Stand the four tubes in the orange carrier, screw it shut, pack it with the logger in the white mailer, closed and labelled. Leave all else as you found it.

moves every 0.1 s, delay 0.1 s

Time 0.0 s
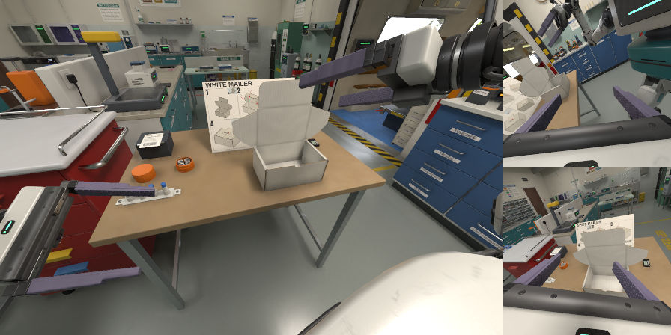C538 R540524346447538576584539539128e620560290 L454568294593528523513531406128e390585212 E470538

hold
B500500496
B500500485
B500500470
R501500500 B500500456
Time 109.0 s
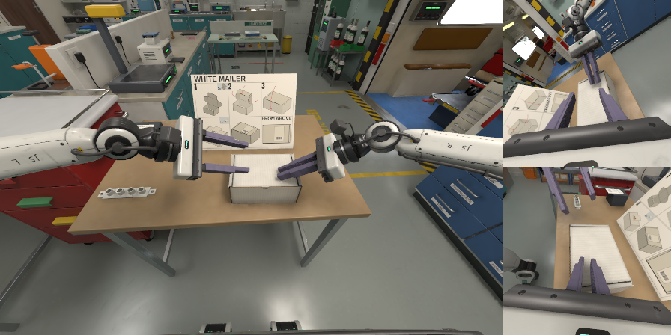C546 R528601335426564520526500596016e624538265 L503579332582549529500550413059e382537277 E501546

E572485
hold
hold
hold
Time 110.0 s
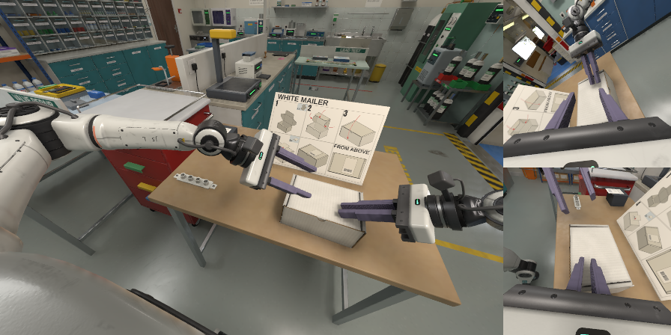C542 R564602317438564545559500581016e629540218 L539581323587549498470550419059e407539315 E522542

R504480505500500501500 L476503537481483494500
R509480509501499502500 L474504540479482493494
R518487515502498503497 L473505541478481492500
R523493519502497504500 L473505540478481492494
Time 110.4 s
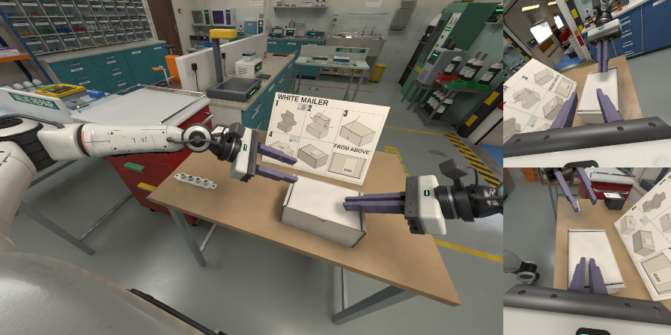C542 R566595319437563545558500581010e630538217 L530582338590543506493527404048e399543310 E522542

R525496521502497504497 L473505540478481491500
R524497521503498503500 L472506540478481491494
R516498514502499502500e496503512 L471507539478481491500
R507499506e498499506 L470507538478481490494
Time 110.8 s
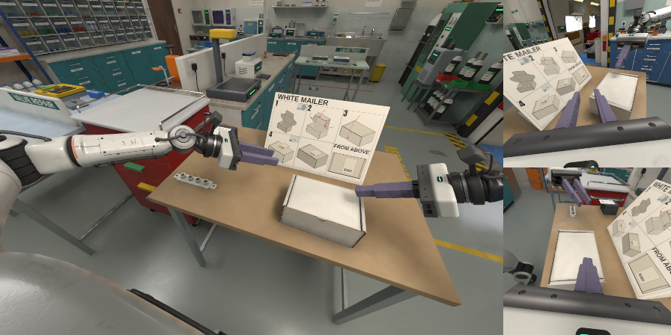C542 R577593327432558545555500584000e628542223 L518584355592536519522493403036e393548305 E522542

Re500497500 L469508538479481490500
L468510538479482490495
L467511538479482489500
L466512537479481489500
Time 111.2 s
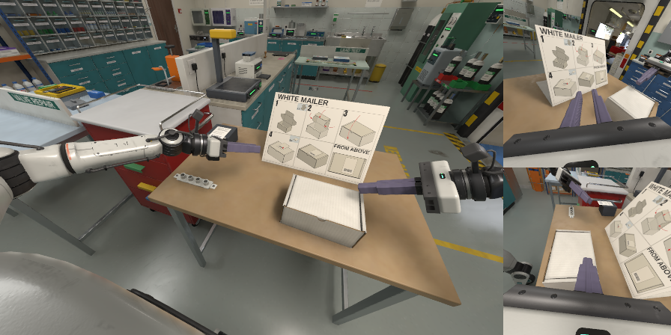C542 R578593329431557545555500584000e627542225 L505588372589531533544458421025e390551301 E522542

L464513536479481489500
L463513535479482488500
L463515535479482487500
L463516534479482487500
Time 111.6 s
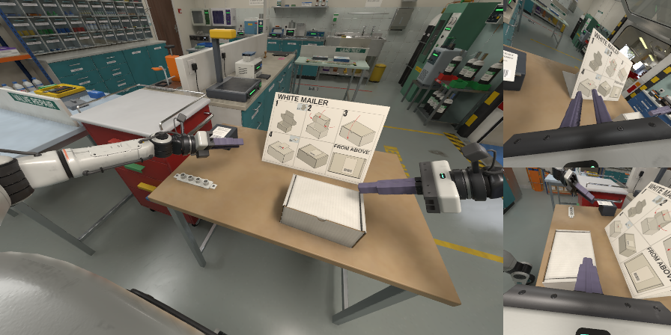C542 R578593329432558545555500584000e627542224 L489593388583529547552428453025e388554299 E522542

L464517533480482487500e503502502
L464517532480482486500e504502503
L464517530481482485500e505504504
L465518529482482485500
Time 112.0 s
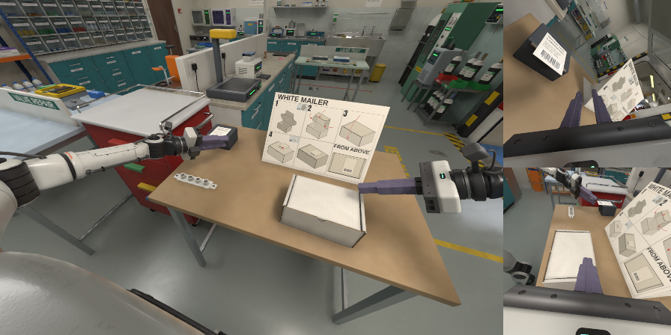C542 R579593329432558545555500584000e627542224 L474600403575530559542410492025e390556300 E522542

L468517527482482484500
L472516524483483484500
L482511515489489489500
L492505507496495495500
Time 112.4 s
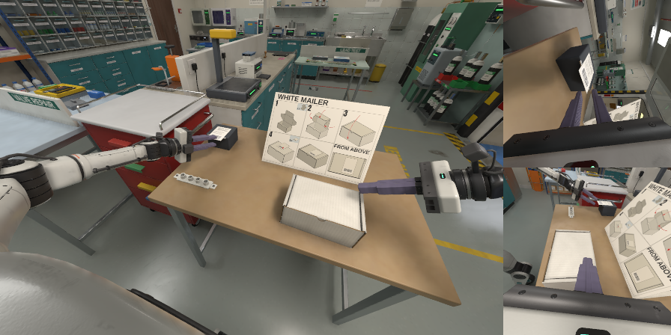C542 R579593329432558545555500584000e627542224 L460608415565531569517405526025e393558302 E522542

L498501502
hold
hold
L501500504
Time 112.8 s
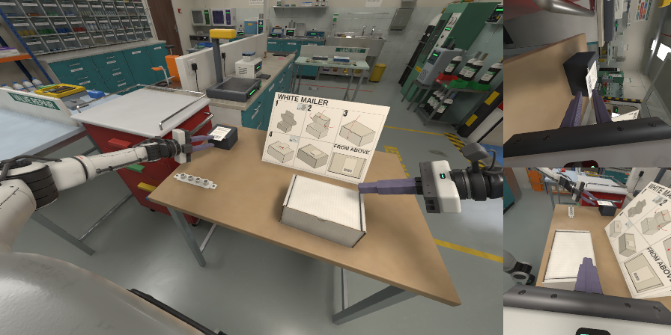C542 R579593329432558545555500584000e627542224 L458609416564530571511405530025e394559302 E522542

L503501509
L505501512
L504501513500499500500
L503500512
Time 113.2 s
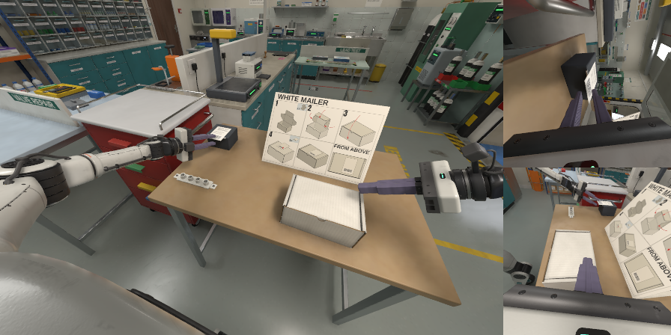C542 R578593329432558545555500584000e627542224 L459609420564530571511405530025e397560305 E522542

L503500510
L502500506
hold
hold
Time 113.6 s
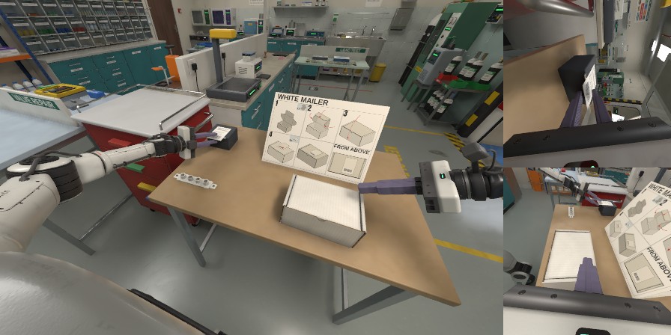C542 R578593329432558545555500584000e627542224 L460609424563530571511405530025e402561308 E522542

L500500500
E498501
E481504
E451510
E421516
E403519
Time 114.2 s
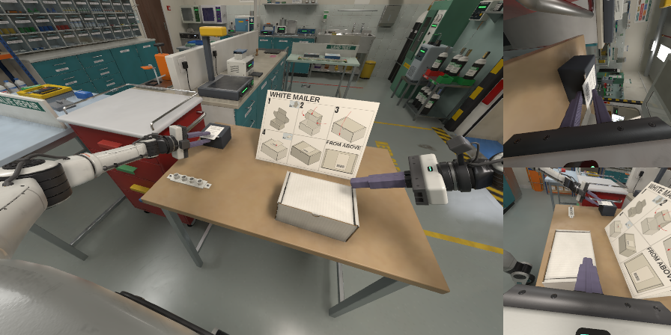C543 R571592334429558540549500587000e627541234 L446609421558530576509405531025e396560301 E518543

E406519
E431514
hold
hold
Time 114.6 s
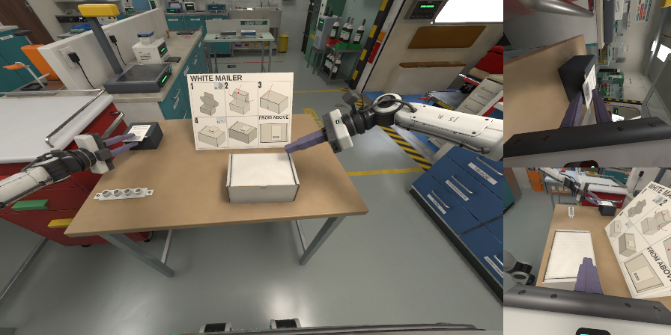C547 R525591354419558510512500599000e615540282 L377607387525530592496405532025e376559257 E496547

hold
hold
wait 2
L500500500500500500494
hold
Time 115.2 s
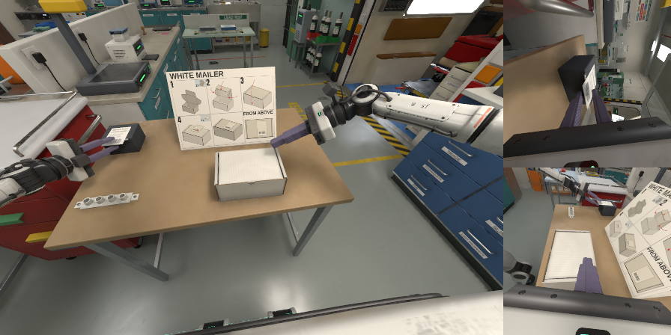C548 R518591355418558505506500600000e612539289 L368607380520530593495405532025e375558250 E493548

hold
L500500500500500500494
hold
L500500500500500500496
